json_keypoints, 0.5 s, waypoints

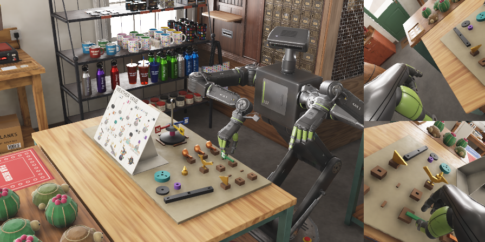R 401 46 68, 0 11 -99, 100 -1 0, 9, tips 15 30 124, 15 64 125, 7 44 74, -10 40 66, -22 39 59. L 372 415 272, 0 0 -100, -100 0 0, 72, tips 15 12 123, 15 -106 124, 6 -43 74, -10 -40 66, -22 -39 60. Base. Camera 1507 1309 1008, -50 -75 -42, -83 56 0
{"right": {"points": [400.9, 32.9, 187.6, 386.6, 45.7, 68.2, 415.4, 45.3, 68.2], "thumb": [14.8, 30.2, 124.0], "index": [15.3, 64.0, 124.8], "middle": [6.7, 44.1, 73.8], "ring": [-9.7, 40.2, 66.1], "little": [-21.7, 39.3, 59.4]}, "left": {"points": [371.9, 415.4, 392.4, 325.8, 415.1, 272.5, 417.6, 415.1, 272.3], "thumb": [15.1, 12.3, 123.0], "index": [15.4, -105.5, 123.8], "middle": [6.2, -43.4, 74.3], "ring": [-9.8, -40.4, 66.3], "little": [-21.5, -38.6, 59.9]}, "base": [0.0, 0.0, 0.000]}

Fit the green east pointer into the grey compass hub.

{"right": {"points": [399.6, 33.8, 157.5, 389.3, 46.6, 38.3, 409.3, 46.6, 38.2], "thumb": [14.9, 36.9, 124.1], "index": [15.4, 59.0, 124.9], "middle": [6.6, 44.1, 73.4], "ring": [-9.7, 40.3, 65.2], "little": [-21.6, 39.3, 59.5]}, "left": {"points": [371.8, 414.8, 393.1, 325.9, 414.7, 273.1, 417.5, 414.7, 273.0], "thumb": [15.0, 11.9, 123.1], "index": [16.4, -105.6, 124.2], "middle": [6.0, -43.2, 75.0], "ring": [-9.8, -40.5, 66.1], "little": [-21.3, -38.6, 59.9]}, "base": [0.0, -0.3, 0.000]}
